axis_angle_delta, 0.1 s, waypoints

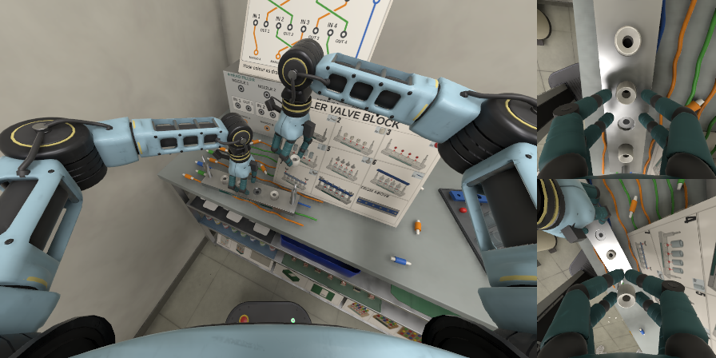R 490 -58 195, 0 0 -100, 68 -73 0, 0, tips 19 -10 128, 19 6 127, -19 19 131, -19 -20 131. L 501 79 45, 0 0 -100, 94 -35 0, 37, tips 19 26 131, 19 -27 131, -19 -26 131, -19 25 131. Base. Head 0 52. Camera 130 0 551, 61 0 -79, 0 -100 0

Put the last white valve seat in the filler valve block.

right position: -0.1 -0.6 0.0; rotation: -0.01 -0.11 -0.99 0.9; thumb: 0.0 0.0 0.0; index: 0.0 0.0 0.0; middle: 0.0 -1.3 -0.4; ring: 0.0 1.2 -0.4
left position: -0.1 -0.1 6.1; rotation: 0.01 -0.12 0.99 0.6; gripper: 3.7; thumb: 0.0 0.0 0.0; index: 0.0 0.0 0.0; middle: 0.0 0.0 0.0; ring: 0.0 0.0 0.0
base: 0.0 0.1 0.0
head: 0.1 -0.3
